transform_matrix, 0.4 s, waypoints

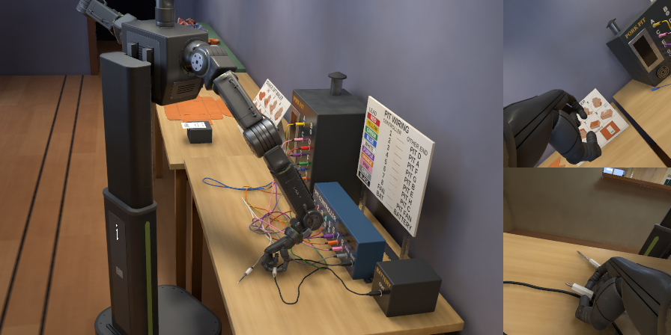R 23 -599 8, -36 -35 -86, -69 72 0, 2, tips 14 27 90, 15 48 92, 6 37 55, -8 34 50, -18 35 44. L 400 298 353, 29 -17 -94, -82 47 -34, 13, tips 14 -22 90, 14 -58 92, 5 -37 62, -8 -34 55, -18 -33 50. Base. Camera -1005 -1518 994, 64 65 -42, 73 -68 5
right matrix: -0.625 -0.692 -0.362 0.023 -0.598 0.722 -0.348 -0.599 0.502 -0.002 -0.865 0.008; gripper: 0.002; thumb: 0.014 0.027 0.090; index: 0.015 0.048 0.092; middle: 0.006 0.037 0.055; ring: -0.008 0.034 0.050; little: -0.018 0.035 0.044
left matrix: -0.501 -0.815 0.290 0.400 -0.865 0.472 -0.169 0.298 0.001 -0.336 -0.942 0.353; gripper: 0.013; thumb: 0.014 -0.022 0.090; index: 0.014 -0.058 0.092; middle: 0.005 -0.037 0.062; ring: -0.008 -0.034 0.055; little: -0.018 -0.033 0.050
base: 0.000 0.000 0.000

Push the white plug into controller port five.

right matrix: -0.625 -0.691 -0.363 0.022 -0.597 0.723 -0.347 -0.599 0.502 0.000 -0.865 0.018; gripper: 0.000; thumb: 0.015 0.035 0.087; index: 0.017 0.040 0.088; middle: 0.006 0.038 0.053; ring: -0.008 0.035 0.048
left thumb: 0.014 -0.021 0.090; middle: 0.005 -0.036 0.062
base: 0.000 0.000 0.001
